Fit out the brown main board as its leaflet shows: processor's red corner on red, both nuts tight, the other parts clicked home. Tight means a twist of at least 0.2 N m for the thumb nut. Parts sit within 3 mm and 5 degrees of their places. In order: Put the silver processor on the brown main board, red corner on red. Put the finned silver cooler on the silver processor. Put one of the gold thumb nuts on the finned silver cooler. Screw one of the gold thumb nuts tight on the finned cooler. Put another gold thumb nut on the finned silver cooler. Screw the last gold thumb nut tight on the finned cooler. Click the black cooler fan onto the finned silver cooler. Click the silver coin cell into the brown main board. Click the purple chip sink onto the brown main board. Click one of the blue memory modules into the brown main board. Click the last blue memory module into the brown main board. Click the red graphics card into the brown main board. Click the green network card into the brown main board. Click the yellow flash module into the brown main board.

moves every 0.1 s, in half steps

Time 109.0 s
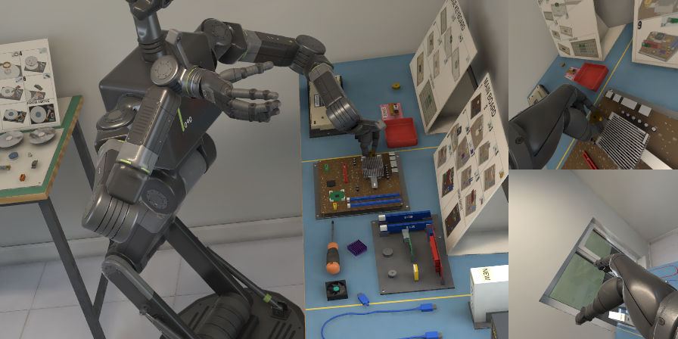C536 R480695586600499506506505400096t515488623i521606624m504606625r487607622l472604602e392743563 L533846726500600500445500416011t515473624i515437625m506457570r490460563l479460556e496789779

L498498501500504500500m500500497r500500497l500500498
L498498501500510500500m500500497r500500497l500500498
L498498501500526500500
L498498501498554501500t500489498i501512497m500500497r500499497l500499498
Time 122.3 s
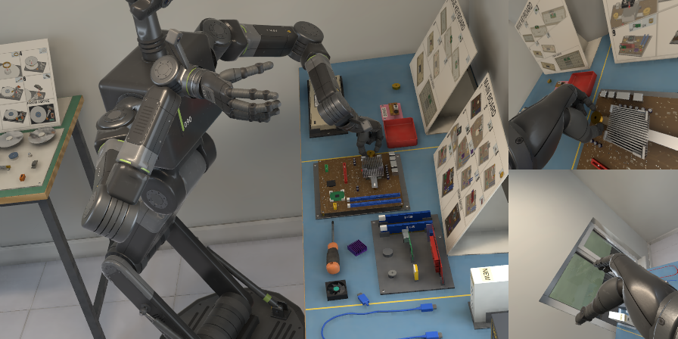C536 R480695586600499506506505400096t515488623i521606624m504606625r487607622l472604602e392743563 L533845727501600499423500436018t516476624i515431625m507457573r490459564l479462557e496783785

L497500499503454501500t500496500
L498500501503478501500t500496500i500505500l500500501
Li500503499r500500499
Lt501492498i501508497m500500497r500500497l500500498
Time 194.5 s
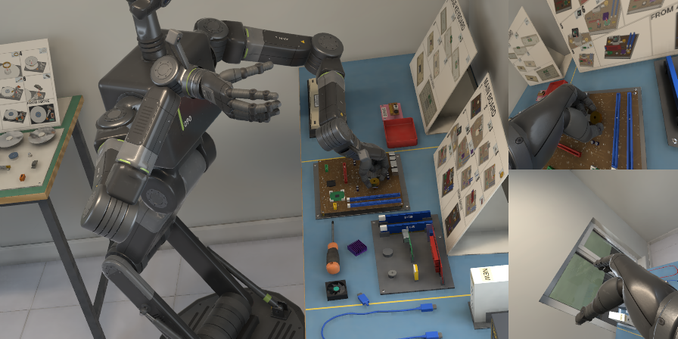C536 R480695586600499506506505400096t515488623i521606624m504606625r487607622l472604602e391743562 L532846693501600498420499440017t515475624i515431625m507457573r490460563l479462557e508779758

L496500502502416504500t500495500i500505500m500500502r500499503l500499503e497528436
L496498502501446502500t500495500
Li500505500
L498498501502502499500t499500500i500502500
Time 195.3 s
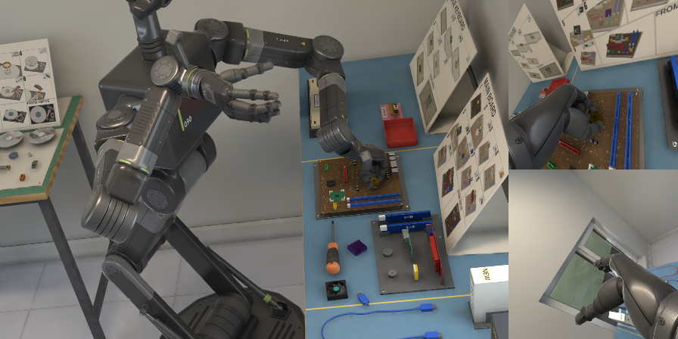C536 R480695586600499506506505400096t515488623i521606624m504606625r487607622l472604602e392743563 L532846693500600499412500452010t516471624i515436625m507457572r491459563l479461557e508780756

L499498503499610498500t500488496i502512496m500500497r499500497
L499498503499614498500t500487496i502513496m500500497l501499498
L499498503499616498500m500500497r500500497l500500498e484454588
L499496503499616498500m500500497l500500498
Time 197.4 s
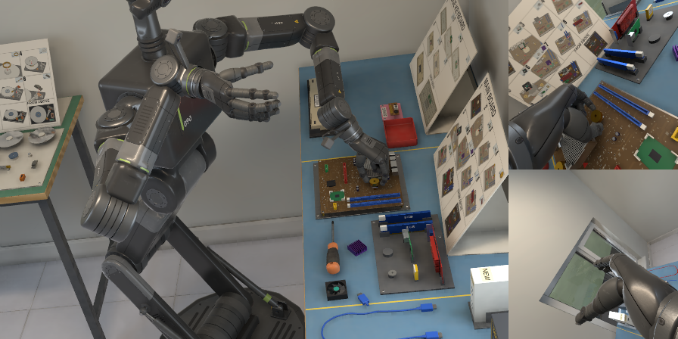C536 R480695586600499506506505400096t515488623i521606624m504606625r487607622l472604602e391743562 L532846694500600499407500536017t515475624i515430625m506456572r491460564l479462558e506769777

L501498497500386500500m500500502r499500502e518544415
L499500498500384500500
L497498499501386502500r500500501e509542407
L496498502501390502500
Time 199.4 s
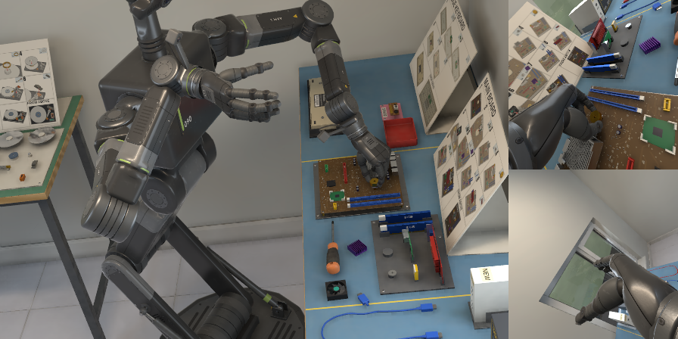C536 R480695586600499506506505400096t515488623i521606624m504606625r487607622l472604602e392743562 L532846693501600500430500572010t516471624i515436625m507456566r490460559l479459553e505762782

L501496502497538499500t500501500i500501500l500501501
L501498502498508501500t500501500i500499500
L500498500500486500500t500502500i500499500
L498500501501454502500t499502500i500498500
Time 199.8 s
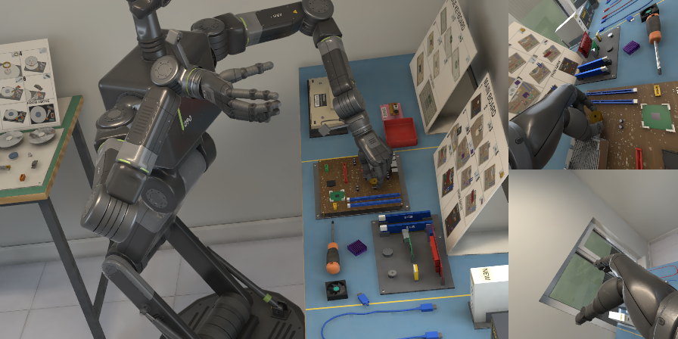C536 R480695586600499506506505400096t515488623i521606624m504606625r487607622l472604602e391743562 L532846693501600499446501584013t516473624i515434626m507456567r490460560l478461554e505759782

L498498501500426500500t500503500i500497499e494546494
L501498502498404501500
L502496499498392501500t500501500i500499500e511548449
L501498497500386500500m500500502r500500502l500500502
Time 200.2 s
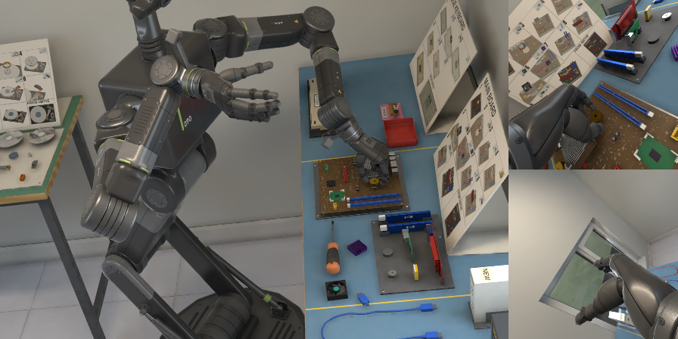C536 R480694586600499506506505400096t515488623i521606624m504606625r487607622l472604602e392743562 L532846694499600499407500537017t516476624i515431625m507456567r490460560l478461554e505769778

L499498498502384499500t499500500m500501504r500500503l501500503e519546413
L500500500501384502500m500500502r500500504l501500504
L500498500501384502500m500500502l501501502
L497498499501392502500m499500502r500500502l500500502e502540410
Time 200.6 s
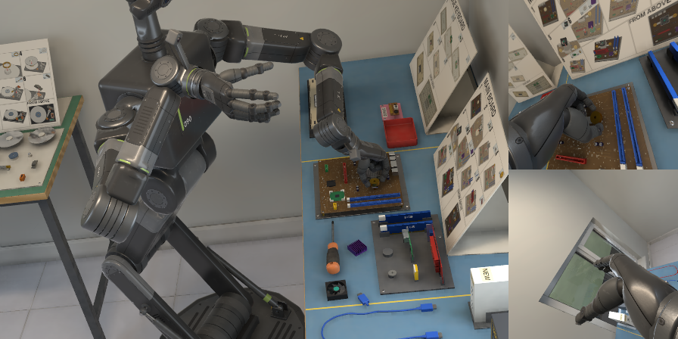C536 R480695586600499506506505400096t515488623i521606624m504606625r487607622l472604602e392743563 L532846693500600498410499457017t515476624i515431625m507456570r491460564l479461558e508779760

L496498500503402501500t500498500i500503500m499500504r500500502
L498498501503430501500t500496500i500505500l500500501
L498500501501462502500i500505500
L499500503501490502500t500496501i500505500m500500501
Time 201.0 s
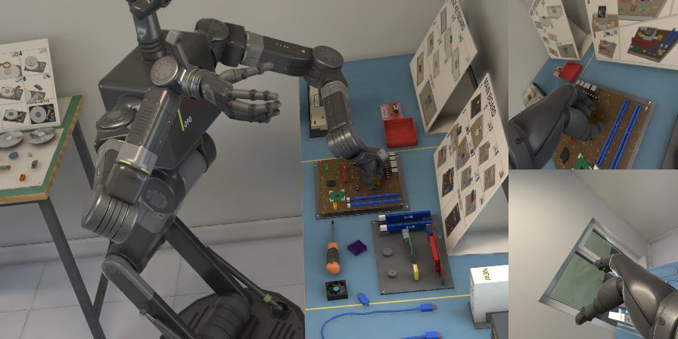C536 R480695585600499506506505400096t515488623i521606624m504606625r487607622l472604602e392743563 L532846693500600499442499419013t515473624i515434626m506457574r491460566l479461559e507784749

L499498503500514500500t500497500i500501499
L498498501500546500500t500498499i500505498
L498498501500574500500t500493497i501510497m500500498r499500498l500499498e509470550
L499498503499596498500t500488496i502515496m500500497r500500497l501500497
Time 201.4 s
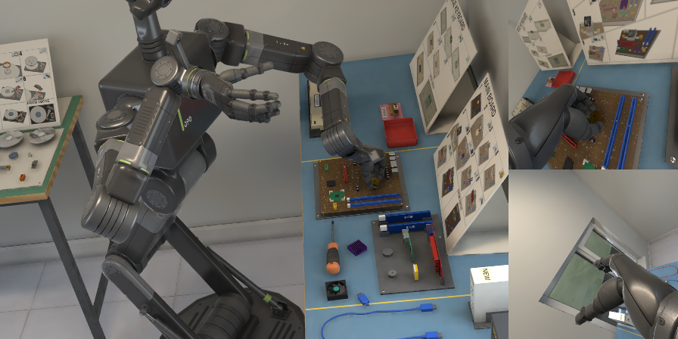C536 R480695586600499506506505400096t515488623i521606624m504606625r487607622l472604602e392743562 L532846693500600499422499437011t516472624i515435625m506457574r490460565l479461559e508781754

L499498503499608498500t500487497i502515496m500500497r500500497l501500497e501456581
L497498504499612498500m500500497r500500497l501500498
L497498504499614498500t500486496i502513496m500500497r500500497l500500498e487452589
L497498504499616498500m500500497r500500497l500500498
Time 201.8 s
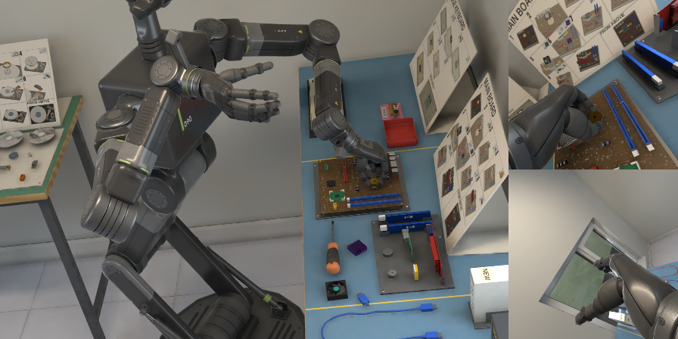C536 R480695586600499506506505400096t515488623i521606624m504606625r487607622l472604602e391743562 L532846693500600499401500511011t516472624i515437625m506456570r490460561l479461556e507772771

L497498504499614498500m500500497r500500497l500500498
L499498503500608500500e492446548
L500498504500598500500t499491498i502511497m500500498l500500499
L502496504497568499500t500497499i501504499m500500501r500500501
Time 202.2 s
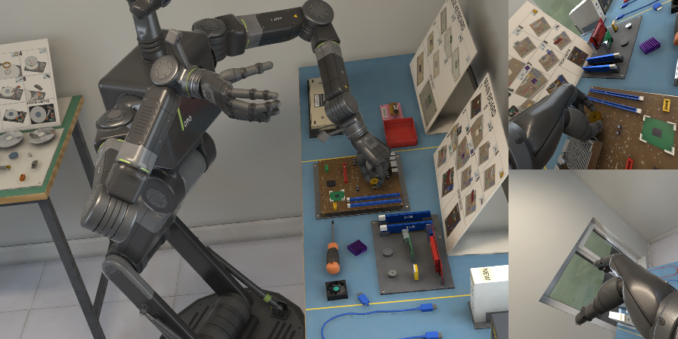C536 R480695586600499506506505400096t515488623i521606624m504606625r487607622l472604602e391743562 L531846693500600500436500577010t517471624i515436625m506456567r490460559l479461553e505762781

L504496503497540499500t500501500i500500499l500500501
L501498502498518501500t500501500i500499500
L501498502500506500500t499502500i500499500
Lt500502500i500498500
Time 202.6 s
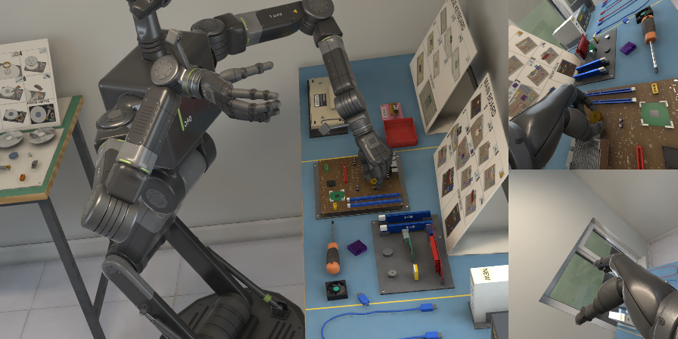C536 R480695586600499506506505400096t515488623i521606624m504606625r487607622l472604602e392743562 L532846693500600499451501587013t517473624i515434625m506456568r491460560l479461554e506758781

Lt500502500i500498500
L500498500500498500500t500501500
L498498501500492500500t499501500i500498500m500500502r500500502l500500502
L498500501500480500500r500499503l500500503
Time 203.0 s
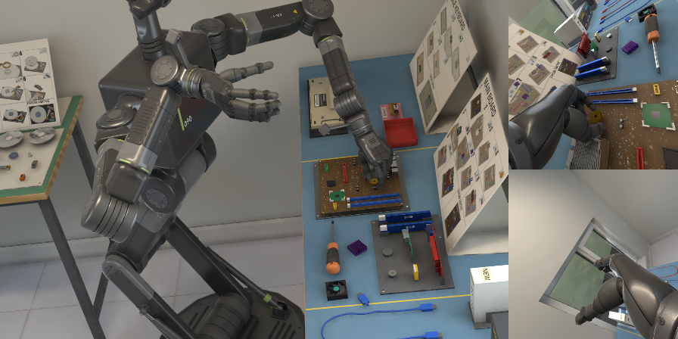C536 R480695586600499506506505400096t515488623i521606624m504606625r487607622l472604602e392743563 L532846693501600499448501585016t516475624i515431625m506456569r491460561l478461555e506759781

L498500501500454500500t499501500m500500502r500499503
L500498500498428501500m500500502r499500503e494544494
L500498500498404501500t499501500m500500502l500500502
L499498498500390500500m500500502r500500502
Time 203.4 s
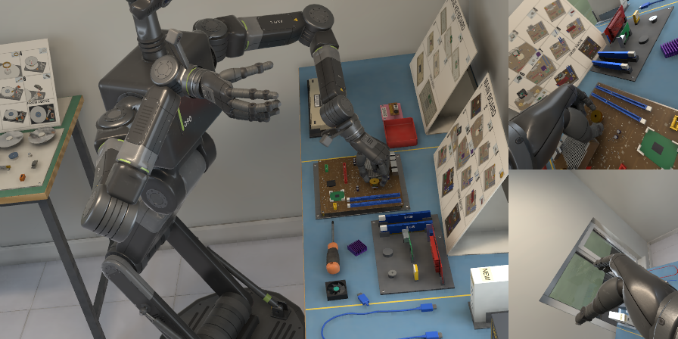C536 R480695586600499506506505400096t515488623i521606624m504606625r487607622l472604602e392743563 L532846694500600499411500546018t516476624i515430625m506457572r490460564l478461558e505767780

L499498498500384500500m500500502r500500502e517550427
L499498498500384500500m500500502l501500501
L500498500501386502500m500500502e513542407
L497498499501386502500
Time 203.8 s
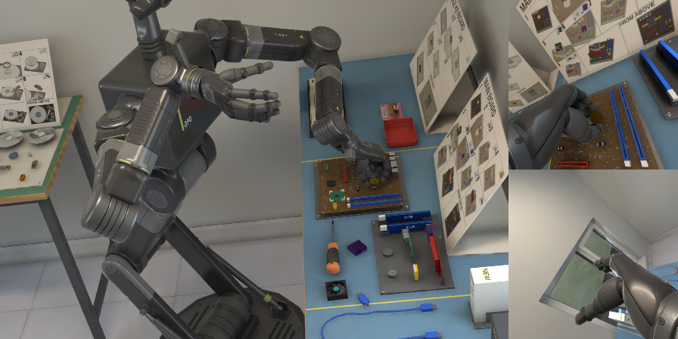C536 R480695586600499506506505400096t515488623i521606624m504606625r487607622l472604602e392743563 L532846693500600498403500476018t515476624i515430625m506457574r490460566l479461559e507777765

L498498501501392502500
L496500502502404504500t500498500i500502500e498534424
L496498502504430503500t500496500i500504500
L498498501503460501500
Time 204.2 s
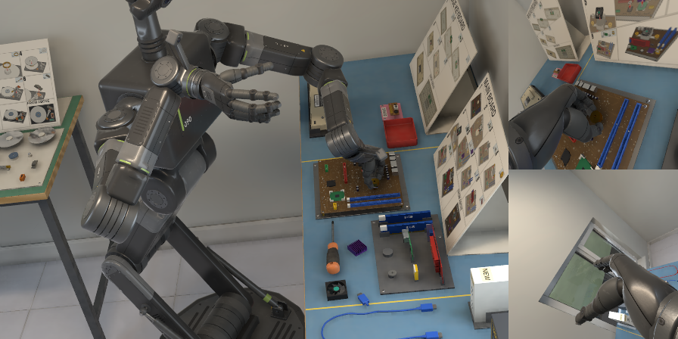C536 R480695586600500506506505400096t515488623i521606624m504606625r487607622l472604602e392743562 L532846693500600499442499419014t515473624i516433625m506457574r490460566l479461559e507784750

L498500501500490500500t500497500i500504500
L498498501500514500500t500497500i500504500
L499498503500546500500t500499500i500503499
L501498502499574498500t500494499i501508498m500500498r500500498l500500498
